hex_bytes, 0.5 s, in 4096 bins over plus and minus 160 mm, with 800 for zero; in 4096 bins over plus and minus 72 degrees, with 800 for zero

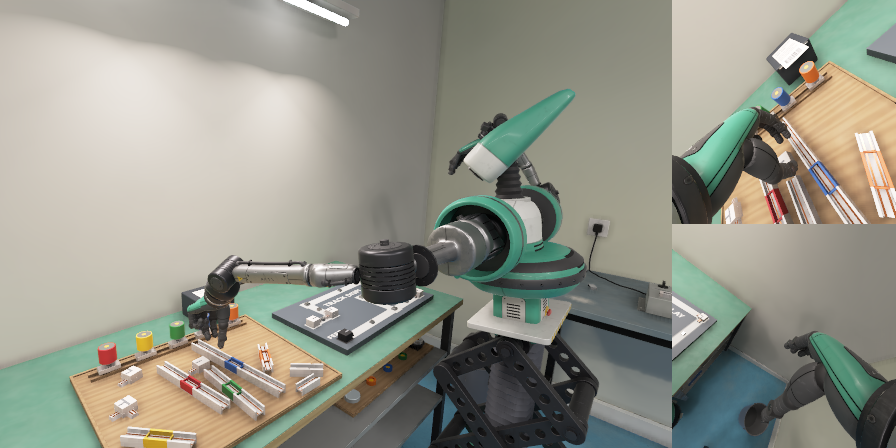R 513 84 1431, 0 100 0, -75 0 66, 96, tips 15 -12 123, 21 106 124, 4 106 125, -13 107 122, -28 104 102. L -272 454 781, 0 100 0, 68 0 -73, 36, tips 15 -21 124, 24 -72 125, 7 -72 125, -10 -41 66, -22 -39 59. Base. Camera 1351, 1 21 98, 100 -3 0

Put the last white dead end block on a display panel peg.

8008008008008008000008008008008008008008008008008008008008008008006937C889780B805743A15800800800800800800800800800800800800800800800800800800
